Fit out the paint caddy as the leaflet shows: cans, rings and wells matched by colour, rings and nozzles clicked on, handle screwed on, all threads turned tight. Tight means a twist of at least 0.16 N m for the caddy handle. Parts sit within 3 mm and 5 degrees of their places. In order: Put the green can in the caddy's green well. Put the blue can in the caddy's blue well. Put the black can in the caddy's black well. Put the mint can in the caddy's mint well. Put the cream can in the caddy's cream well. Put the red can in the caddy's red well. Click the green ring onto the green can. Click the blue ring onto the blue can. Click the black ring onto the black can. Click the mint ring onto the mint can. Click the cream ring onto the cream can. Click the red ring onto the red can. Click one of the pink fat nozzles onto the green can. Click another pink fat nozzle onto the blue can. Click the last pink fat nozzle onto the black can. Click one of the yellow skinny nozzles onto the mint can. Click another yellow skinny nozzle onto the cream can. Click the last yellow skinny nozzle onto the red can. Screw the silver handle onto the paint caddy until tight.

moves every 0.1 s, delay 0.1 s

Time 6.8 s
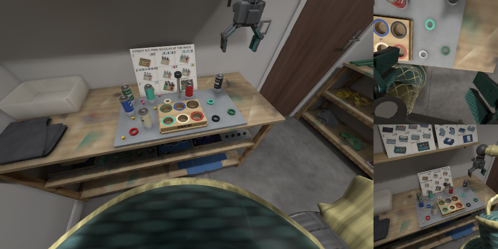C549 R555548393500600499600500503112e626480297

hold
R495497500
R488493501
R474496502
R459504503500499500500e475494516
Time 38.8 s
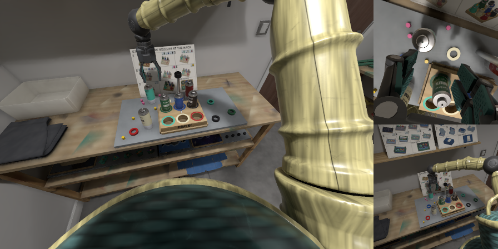C549 R450587410500600500598500521068e541497342

R485521512e483517509
R495516508e493511507
R499508503
hold
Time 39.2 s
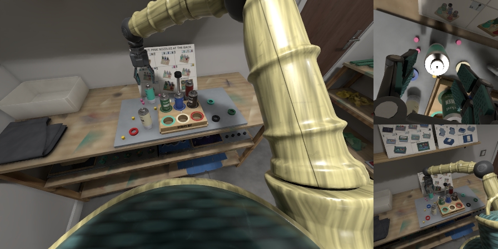C549 R444595414500600500598500521068e536503345

R501501500
R501500500
hold
hold
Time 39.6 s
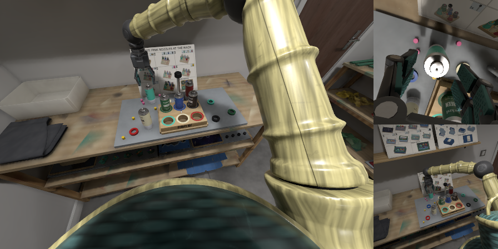C549 R444595414500600500598500521068e536503345

R501509499
R502519499
R502525499
R501524500
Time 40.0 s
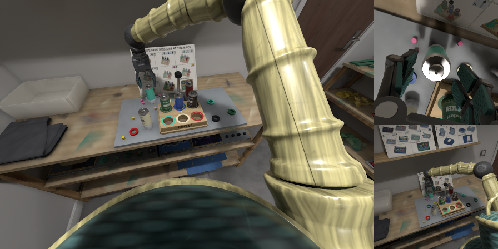C549 R445602414500600500598500521068e536504346

R500520500e499510506
R500514499e500508505
R500507500
hold
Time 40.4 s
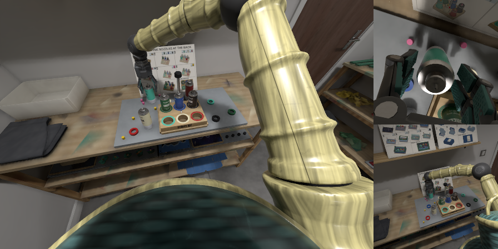C549 R445609414500600500598500521068e535507348

hold
R500500499500500500472
R500500500
hold
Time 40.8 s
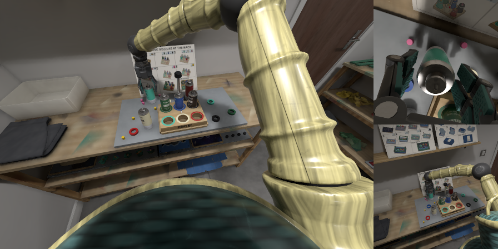C549 R445609414500600500598500521052e535507348

hold
hold
hold
R500490497
R501479495
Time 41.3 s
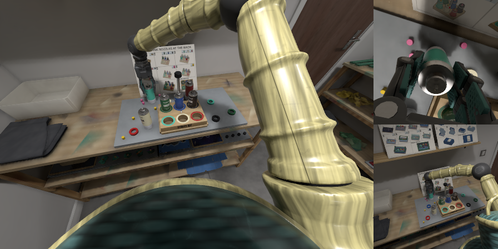C549 R445608413500600500598500521049e535506347

R502465491
R503456488e509478487
R503452483e512475485
R504455476e513472482
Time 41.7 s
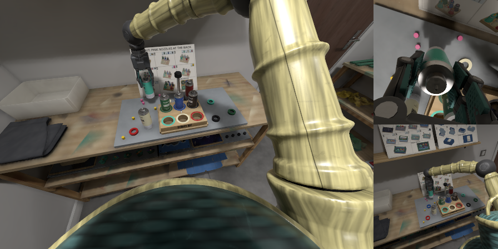C549 R446590408500600500598500521049e539497342

R505461467e515470479
R507469460e517471477
R510479454e519472477
R513488452e521474478
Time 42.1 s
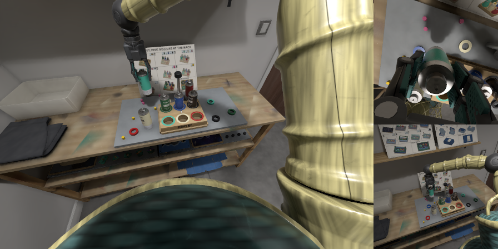C549 R449577392500600501598500521049e547484332

R519496453e524477479
R526502457e528481481
R533509462e531485483
R537514468e532489486
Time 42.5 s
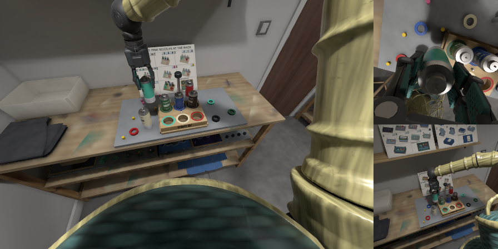C549 R459578373500600501598500521049e559475323

R538519473e531493489
R536523477e527496492
R528526482e518499497
R519527488e508502502
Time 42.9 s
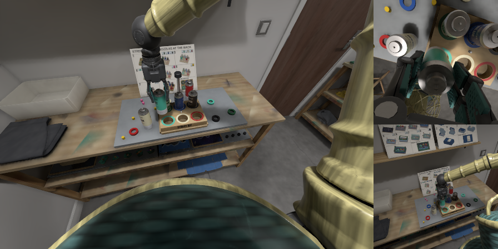C549 R474588363500600501598500520049e570472319

R509522494
R502515498
R500507499
hold
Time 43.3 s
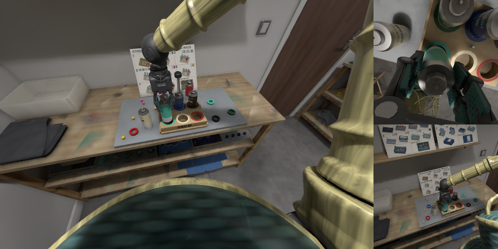C549 R477596361500600500598500520049e570474320

R500499500
hold
R500500500
R501503500
R503506500
